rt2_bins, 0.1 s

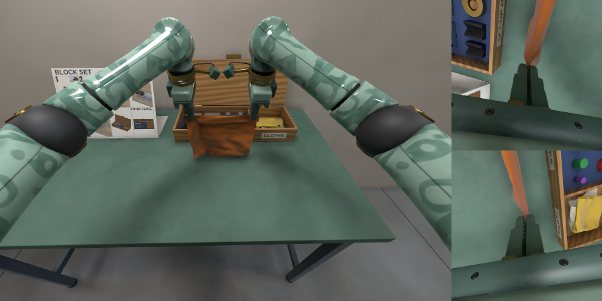R 626 -89 1067, 20 2 -98, 98 0 20, 2. L 627 112 1065, 18 1 -98, -98 0 -18, 3. Base. Head 0 43. Camera 164 0 1342, 73 0 -68, 0 -100 0

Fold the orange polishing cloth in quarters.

0 123 128 123 128 128 128 252 123 128 123 128 128 128 251 128 128 128 128 128
